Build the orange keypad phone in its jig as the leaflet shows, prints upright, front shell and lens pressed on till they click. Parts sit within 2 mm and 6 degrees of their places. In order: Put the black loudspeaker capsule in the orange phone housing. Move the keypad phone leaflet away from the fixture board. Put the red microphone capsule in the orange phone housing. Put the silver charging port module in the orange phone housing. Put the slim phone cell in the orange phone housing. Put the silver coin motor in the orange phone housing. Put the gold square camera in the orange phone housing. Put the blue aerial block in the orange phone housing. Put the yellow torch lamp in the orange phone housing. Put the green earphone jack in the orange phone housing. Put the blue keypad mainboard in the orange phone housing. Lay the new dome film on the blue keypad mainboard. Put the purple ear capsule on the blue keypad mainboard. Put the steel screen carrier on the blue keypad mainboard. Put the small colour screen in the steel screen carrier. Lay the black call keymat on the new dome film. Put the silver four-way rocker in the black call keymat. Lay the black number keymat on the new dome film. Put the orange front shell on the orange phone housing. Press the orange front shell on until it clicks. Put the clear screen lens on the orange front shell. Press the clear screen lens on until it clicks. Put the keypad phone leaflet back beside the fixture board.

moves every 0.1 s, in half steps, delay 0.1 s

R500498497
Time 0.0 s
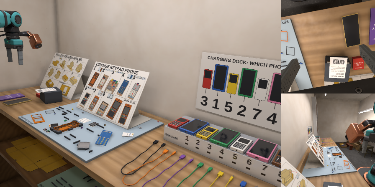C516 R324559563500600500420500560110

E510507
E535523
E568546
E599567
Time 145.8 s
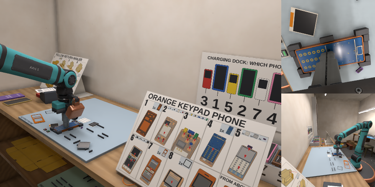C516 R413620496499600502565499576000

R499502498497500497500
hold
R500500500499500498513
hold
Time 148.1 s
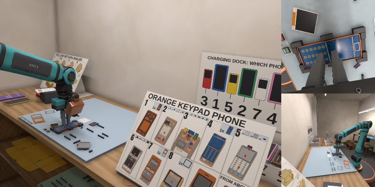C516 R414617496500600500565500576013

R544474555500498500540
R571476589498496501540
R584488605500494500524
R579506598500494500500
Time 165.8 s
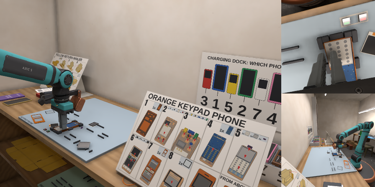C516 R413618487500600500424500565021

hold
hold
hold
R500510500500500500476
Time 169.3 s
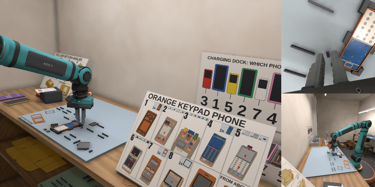C516 R431616497499600499400499507014

hold
R500498500
hold
hold
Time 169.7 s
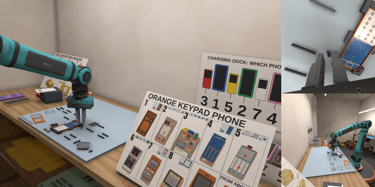C516 R431615497500600500400500506014

hold
hold
R500498502500472500504
R502498502500440500500
R504498504500408500500
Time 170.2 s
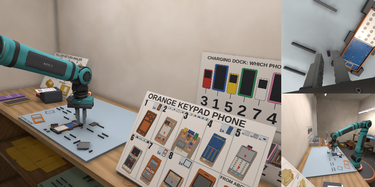C516 R431615497500600500400500499018

R504496502500390500500
R505496503500378500500
R506498502500374500500
R505498503500374500500
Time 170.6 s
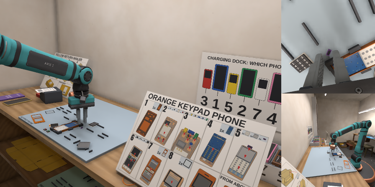C516 R432615498500600500420500440018

R504498504500378500500
R505498504500392500500
R504498503500410500500
R502498499500442500500
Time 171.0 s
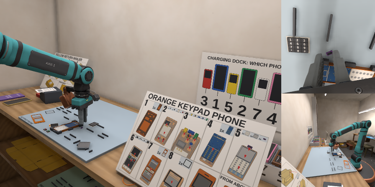C516 R433615499500600500476500403018

hold
hold
hold
hold
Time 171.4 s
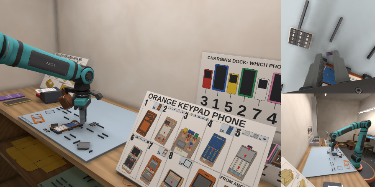C516 R433615499500600500494500400018

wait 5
R498510498
R498522498500502500500
R498530498
R500530498
R500522498
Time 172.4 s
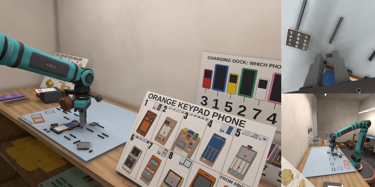C516 R433618499500600500493500400018

R500514498
hold
R500502498
hold
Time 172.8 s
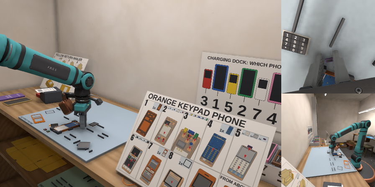C516 R433622499500600500493500400018

R498500498500500500497
hold
R498498498500500500497
hold
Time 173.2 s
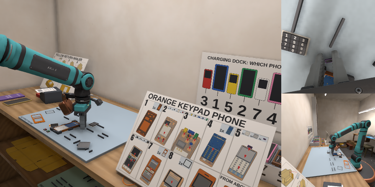C516 R433622499500600500493500400015

R500498500500500500497
hold
hold
hold
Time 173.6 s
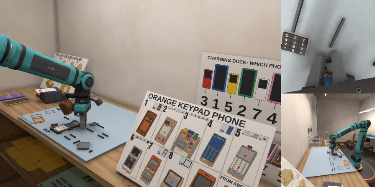C516 R433622499500600500493500400014

hold
R500494498
R500490498
R500482498
R498474498500504500500
R490466503500520500500
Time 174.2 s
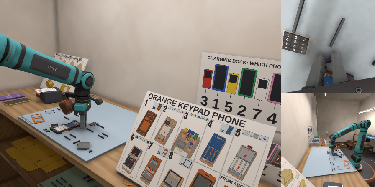C516 R433621499500600500493500400014

R484462507500540500500
R479468510500572500500
R476476512500598500500
R476486511500616500500
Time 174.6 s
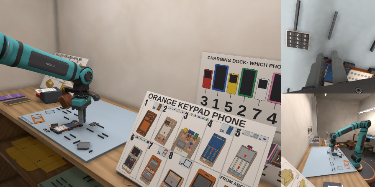C516 R431615500500600500473500404014

R478492510500626500500
R481496508500630500500
R483498508500630500500
R483498508501630498500
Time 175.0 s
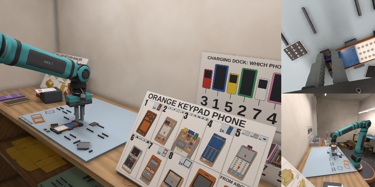C516 R428614502500600500418500443014

R482500507501630498500
R479502510500628500500
R478508511502620500500
R476514512502602500500
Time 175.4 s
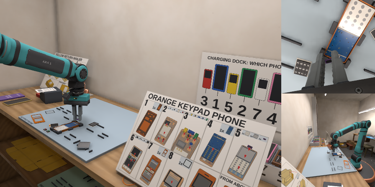C516 R425614503500600500401500515014

R476518510500580500500
R483514506500550500500
R491506504500526500500
hold
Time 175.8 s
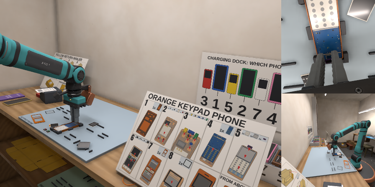C516 R421617505500600500421500561014

hold
hold
hold
R499506498
R497514500
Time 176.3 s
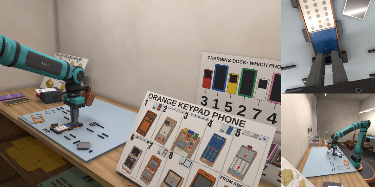C516 R421617505500600500424500565014

R497516500
R497510500
hold
R499500498500500500504
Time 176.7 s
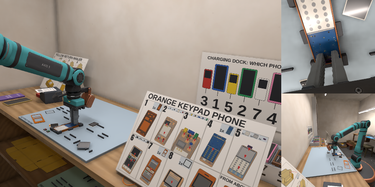C516 R421620506500600500424500565014

hold
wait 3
R500498497
R502498496
hold
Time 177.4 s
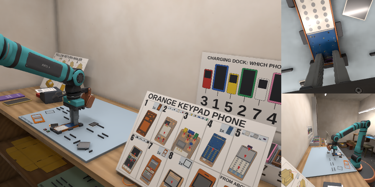C516 R421620506500600500424500565018

R502498496
R502498496
R503498497
R503498497
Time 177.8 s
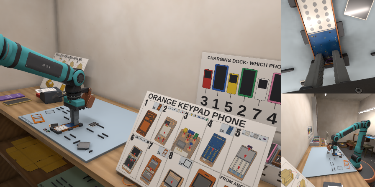C516 R421620505500600500424500565018

hold
hold
hold
hold
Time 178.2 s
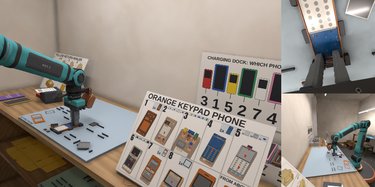C516 R422620505500600500424500565018

R497496500
hold
R497492500
R499490498
R499486498
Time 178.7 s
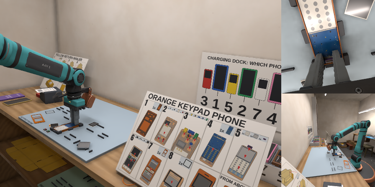C516 R421620505500600500424500565018

R500484500
R500482500
R500486500
R500490497
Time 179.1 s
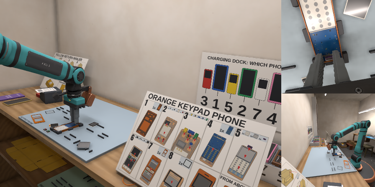C516 R421617505500600500424500565018

hold
hold
R499498498
hold
R500502500500500500483
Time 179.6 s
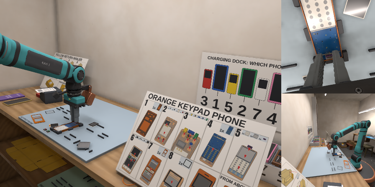C516 R421616505500600500424500565018

R501512504
R502516506
R502514506
R501506502
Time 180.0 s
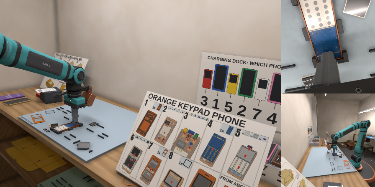C516 R422618506500600500424500565000

hold
hold
hold
R500500500
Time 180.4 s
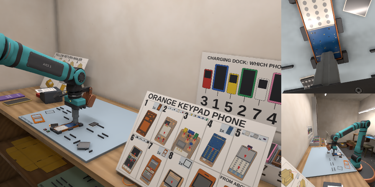C516 R422619506500600500424500565000

R498498501
hold
R498498501
hold
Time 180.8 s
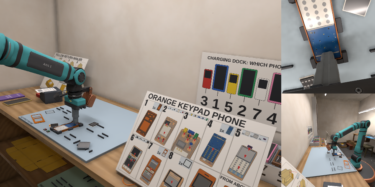C516 R422619507500600500424500565000

R500496500
R500492500
R499488498
R500484497500500500524
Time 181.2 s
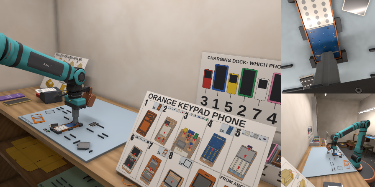C516 R422619507500600500424500565000

R502482499
R503484497
hold
R500494497
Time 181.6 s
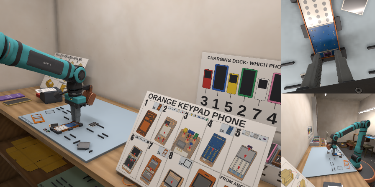C516 R422616507500600500424500565024

hold
hold
hold
R500510500500500500476
R501520502
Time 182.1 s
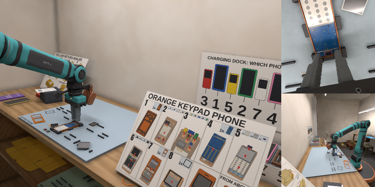C516 R422616507500600500424500565024

R501522502
R500514500
R499506498
hold
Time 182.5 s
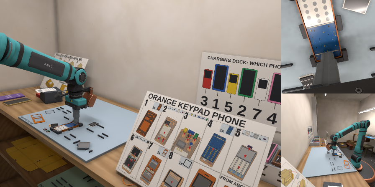C516 R422619507500600500424500565000

hold
hold
R499498496
hold
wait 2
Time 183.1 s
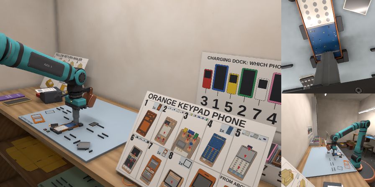C516 R422619507500600500424500565000

R497496497
R497494497
R499490498
R499486498500500500524
R500482500
R500480500
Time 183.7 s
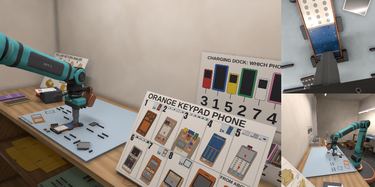C516 R422618507500600500424500565001

R500484500
hold
hold
hold
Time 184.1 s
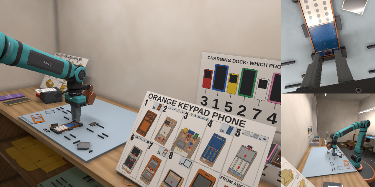C516 R422616507500600500424500565024

R511486473502506499529
R525476442502514499500
R541472410500528500500
R551478389500542500500
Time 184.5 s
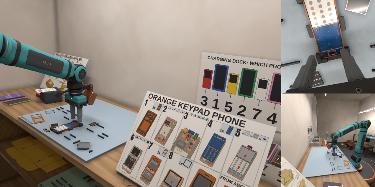C516 R424615504500600500426500567053

R558486379500554500500
R560492371500560500500
R560498369498564499500
R562498369498564499500
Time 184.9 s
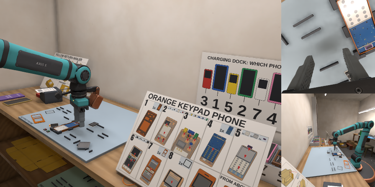C516 R433612485499600501446499584053

R559502371498564499500
R558506377498558499500
R548516393496546499500
R537524418496530497500
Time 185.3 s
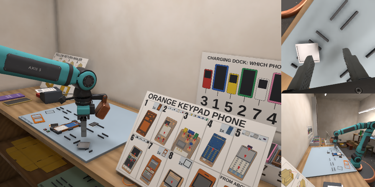C516 R443612464499600501480499598053

R523520449498516498500
hold
hold
hold
